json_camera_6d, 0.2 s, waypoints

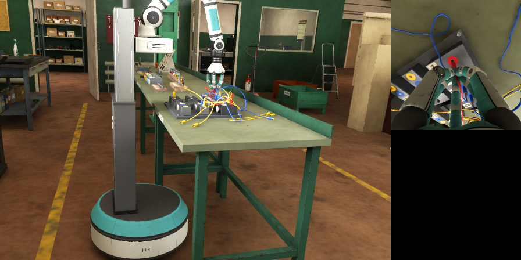R 120 -259 2020, -4 96 27, 34 26 -90, 5, tips 0 -11 147, 9 -4 146, 8 9 148, -5 7 146, -11 -4 147. Base. Camera 1259, 4 -96 -26
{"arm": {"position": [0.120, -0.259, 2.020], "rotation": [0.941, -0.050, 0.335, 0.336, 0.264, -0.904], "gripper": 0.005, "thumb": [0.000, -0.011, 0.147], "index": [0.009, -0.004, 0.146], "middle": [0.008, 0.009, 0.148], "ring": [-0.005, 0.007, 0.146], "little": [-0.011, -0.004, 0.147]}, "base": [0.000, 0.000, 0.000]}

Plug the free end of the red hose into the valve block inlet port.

{"arm": {"position": [0.118, -0.260, 2.026], "rotation": [0.940, -0.047, 0.339, 0.339, 0.264, -0.903], "gripper": 0.000, "thumb": [0.000, -0.010, 0.147], "index": [0.007, -0.002, 0.144], "middle": [0.005, 0.006, 0.147], "ring": [-0.001, 0.001, 0.143], "little": [-0.006, -0.002, 0.144]}, "base": [0.000, -0.001, 0.000]}
